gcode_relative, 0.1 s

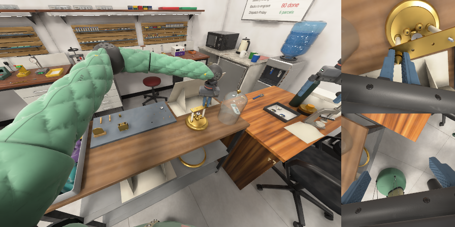R 618 -624 322, 1 0 -100, -40 -91 0, 110. L 760 -188 152, 0 0 -100, 7 100 0, 14. Base. Head 4 41. Camera 147 -2 602, 75 5 -66, 7 -100 -1

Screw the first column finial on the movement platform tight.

T2 G91 G1 X0.0 Y0.0 Z0.0 A0.0 B0.0 C-11.8 S0.3
